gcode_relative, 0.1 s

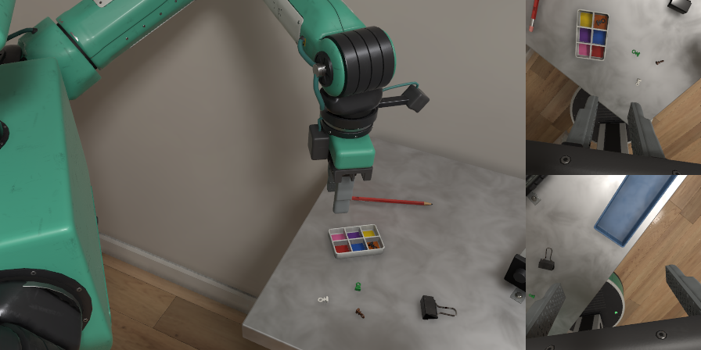R 618 -317 210, 0 0 -100, 0 -100 0, 110. L 476 -32 170, 0 0 -100, -22 -97 0, 33. Camera 205 -517 692, 24 71 -66, 95 -32 0

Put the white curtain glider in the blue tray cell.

T2 G91 G1 X-6.8 Y-11.1 Z-18.5 A-0.2 B0.1 C-1.2 S28.1
